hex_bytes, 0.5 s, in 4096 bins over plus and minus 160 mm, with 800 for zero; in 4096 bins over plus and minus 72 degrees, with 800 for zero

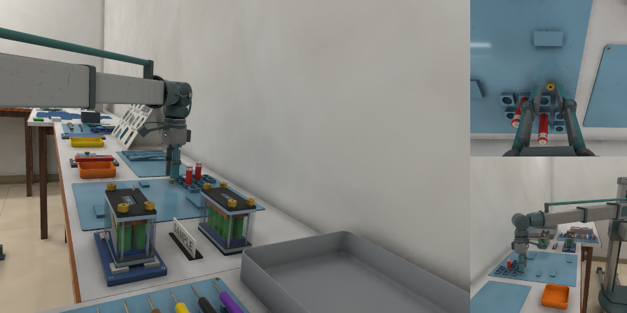R -165 244 938, 1 100 0, -54 0 84, 26. Base. Camera 1086, 2 19 98, 100 -9 0

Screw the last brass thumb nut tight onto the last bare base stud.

7FB8328EE800800800B99800800800
